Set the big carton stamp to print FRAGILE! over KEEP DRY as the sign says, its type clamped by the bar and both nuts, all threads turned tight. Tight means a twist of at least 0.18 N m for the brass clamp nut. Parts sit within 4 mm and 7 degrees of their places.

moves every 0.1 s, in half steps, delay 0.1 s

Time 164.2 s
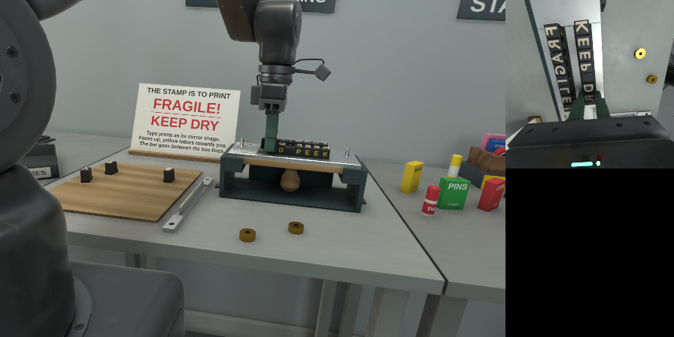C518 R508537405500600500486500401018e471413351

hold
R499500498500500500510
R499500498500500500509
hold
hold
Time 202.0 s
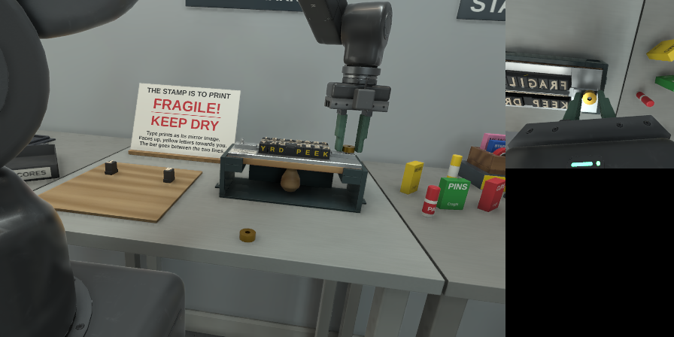C518 R548535405500600500600500505031e492423354

R497498499500382500500
R497498497500382500500
R499498498502384499500
R499496498502384499500
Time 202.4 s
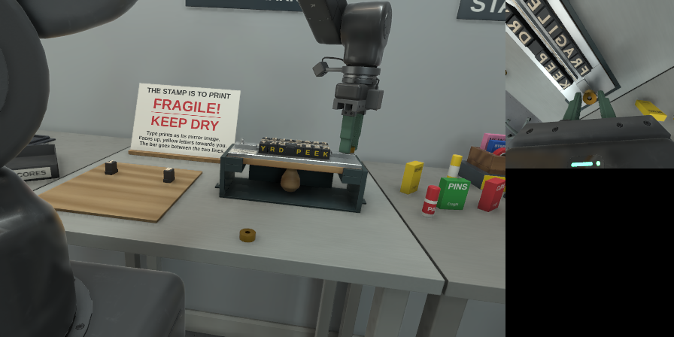C518 R548535405500600499551500586031e492423354

R497498499500382500500
R497498499500386500500
R497498499500402500500
R499498498500424500484
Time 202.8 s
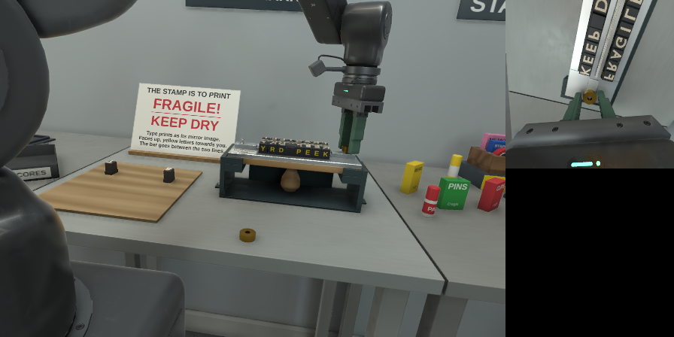C518 R548535405500600500468500595031e492422353

R497498499500458500500
R497498499500486500500
hold
hold
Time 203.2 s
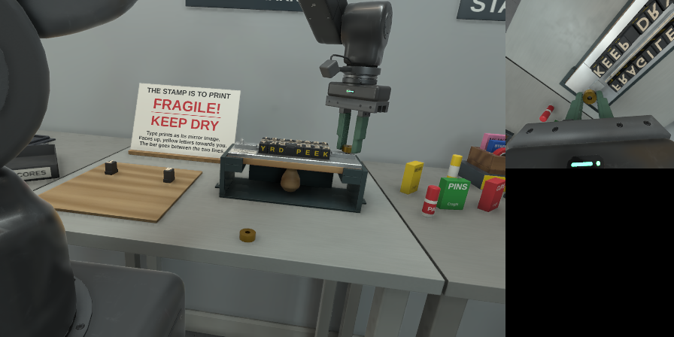C518 R548535405500600500437500578025e492422353

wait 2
R497498497500530500500
R497498497500562500500
R497498499500588500500
R497498499500606500500
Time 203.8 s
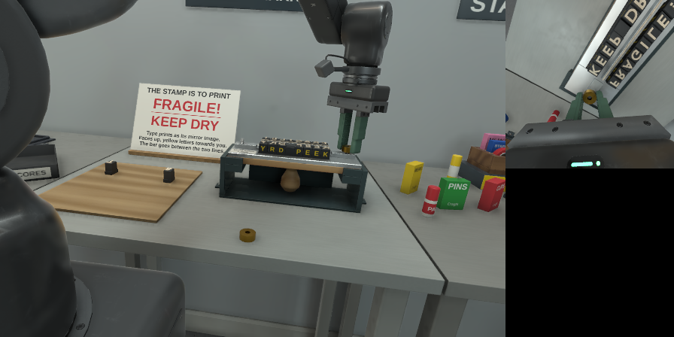C518 R548535405500600500456500590025e492422353

R497498499500614500500
R497498499500618500500
R497498499500618500500
R497498499500616500500
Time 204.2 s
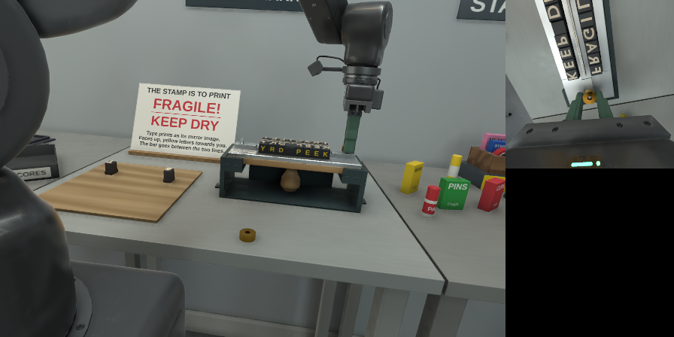C518 R548535405500600500536500593025e492422353

R497498499499616498500
R497498499499618498500
R499498498500618500500
R499498498500618500500
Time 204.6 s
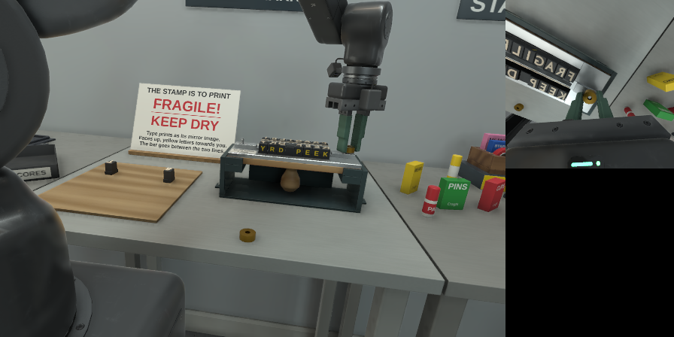C518 R548535405500600500594500533025e492422353

R499498498499618498500
R497498499498616501500
R499498498498616501500
R499498498498618501500
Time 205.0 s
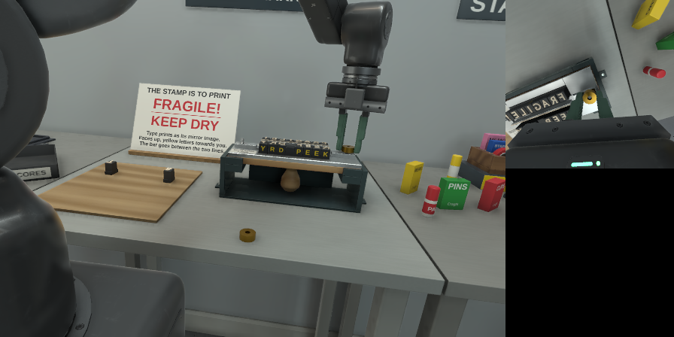C518 R548535405500600500586500449025e492423353

R499498498498618501500
R499498498498616501500
R499498498498616501500
R499498498498618501500
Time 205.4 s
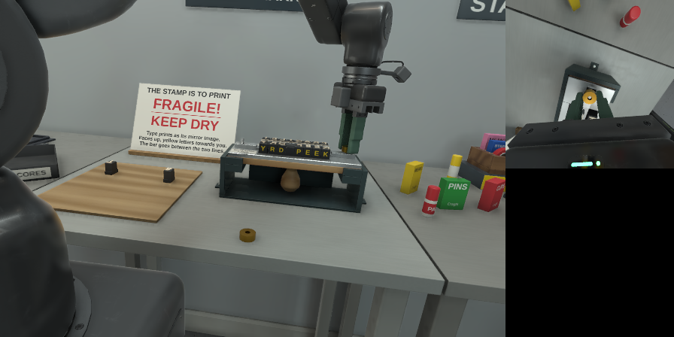C518 R548535405500600500516500401025e492423353

R499498498498618501500
R499498496498618501500
R499498496498618501500
R499498496498618501500
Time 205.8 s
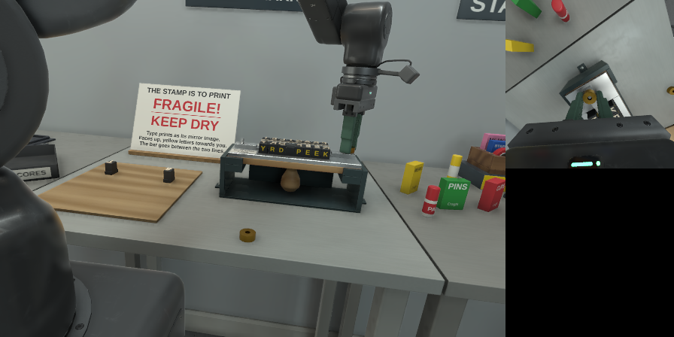C518 R548535405500600500435500424025e492423353

R499498496500616500500
R499498496500614500500
R499498496500598500500
R499498496500576500510
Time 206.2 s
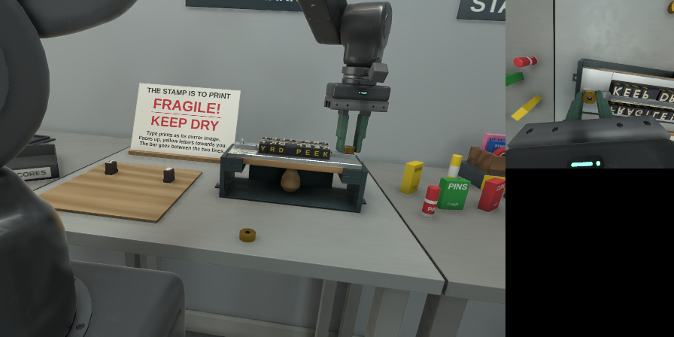C518 R548535405500600500400500490025e492422353

R499498496501542502506
R497498497501514502500
R497498499500502500500
hold
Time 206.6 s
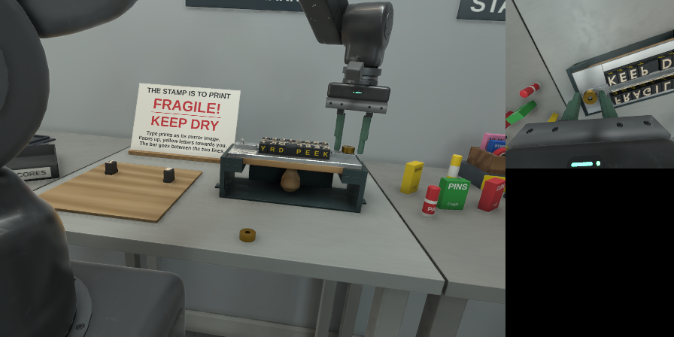C518 R548535404500600501407500536035e492422353

hold
hold
hold
R497498499500472500500
R497498499500438500500
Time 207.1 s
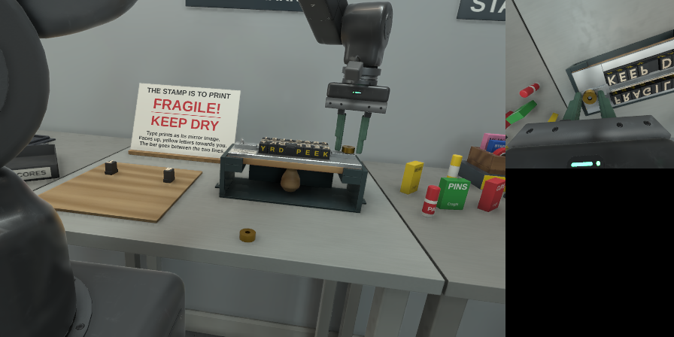C518 R548535405500600500407500536031e492423353

R499498498500410500500
R499498498500394500500
R497498497500386500500
R497498497500384500500
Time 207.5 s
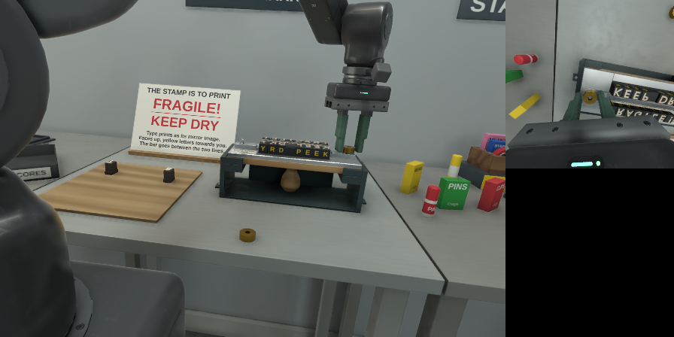C518 R548535405500600500401500486031e492423353

R497498499501382502500
R499498498501382502500
R499498498500382500500
R497498499500384500500
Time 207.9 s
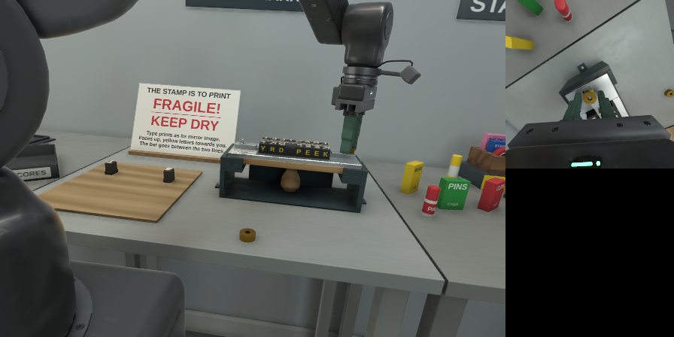C518 R548535405499600500456500410031e493423353

R497498499500384500500
R497498499500382500500
R497498499500382500500
R497498499500384500500
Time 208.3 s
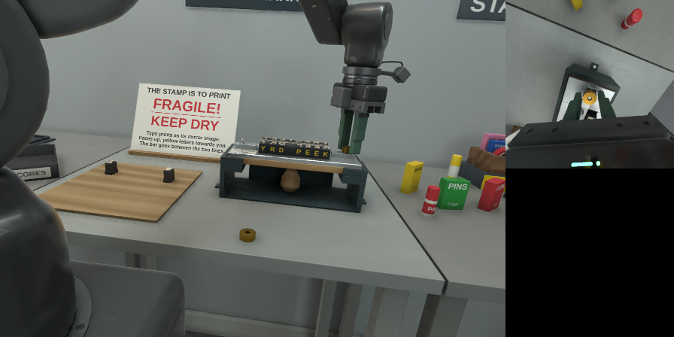C518 R548535405500600499541500409031e492423354

R499498496500384500500
R499498496500382500500
R497498499500382500500
R498498501500382500500
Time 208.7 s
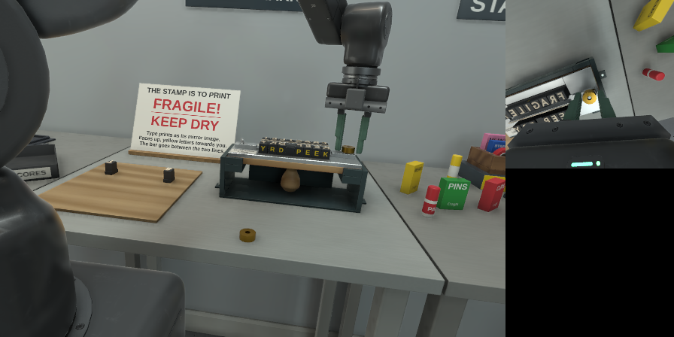C518 R548535404500600499596500472031e492423354

R497498499501384502500
R499498498501384502500
R499498498502382499500
R497498499502382499500
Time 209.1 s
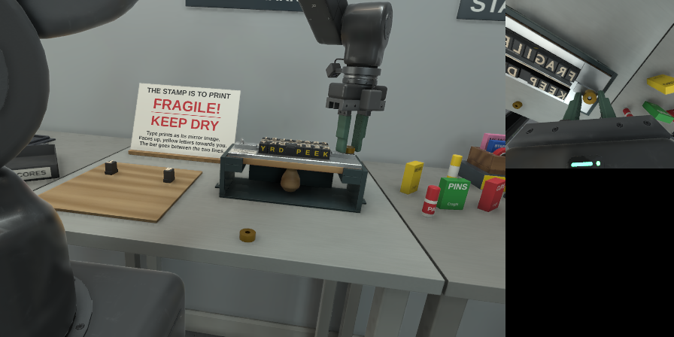C518 R548535405500600500583500556031e493423354

R497498499500384500500
R497498499500384500500
R497498499500382500500
R497498499502386499500
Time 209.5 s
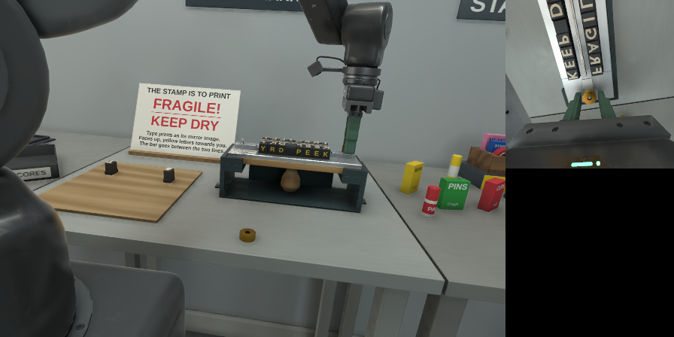C518 R548535405500600500511500599031e492423354

R497498499502402499500
R499498496500424500484
R499498498500458500500
R497498499500486500500
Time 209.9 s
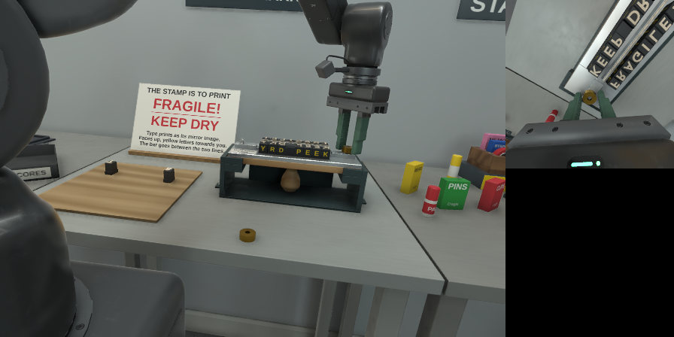C518 R548535405500600500442500582031e492423353

R497498499
hold
hold
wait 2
R497498499500528500500
